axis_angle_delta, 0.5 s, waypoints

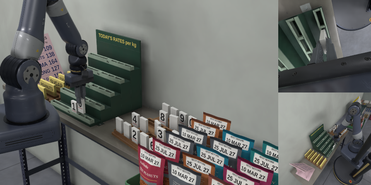R 303 115 97, 0 1 -100, -96 -28 0, 11. Base. Camera -165 -1448 762, 40 84 -37, 90 -43 -2

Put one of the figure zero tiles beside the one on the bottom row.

position: -0.1 0.1 -0.8; rotation: 0.18 0.61 0.78 0.7; gripper: 0.0
base: 0.0 0.0 0.0
